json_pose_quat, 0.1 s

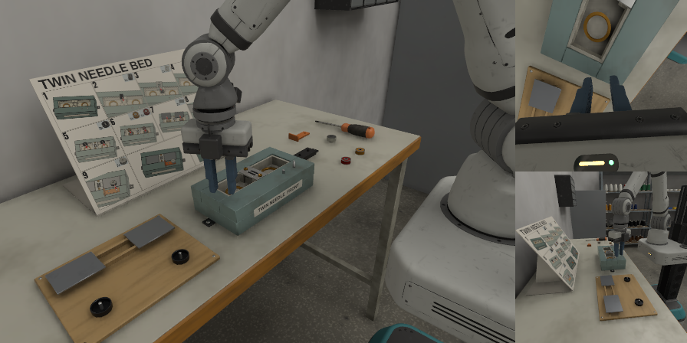R 451 275 895, 0 -1 -100, -88 -47 0, 24. Base. Camera 38 640 1229, 58 -65 -49, -76 -65 -4
{"arm": {"position": [0.451, 0.275, 0.895], "rotation": [0.003, 0.859, -0.513, 0.003], "gripper": 0.024}, "base": [0.000, 0.000, 0.000]}

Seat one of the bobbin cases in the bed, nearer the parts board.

{"arm": {"position": [0.447, 0.328, 0.893], "rotation": [0.000, 0.928, -0.372, 0.002], "gripper": 0.041}}
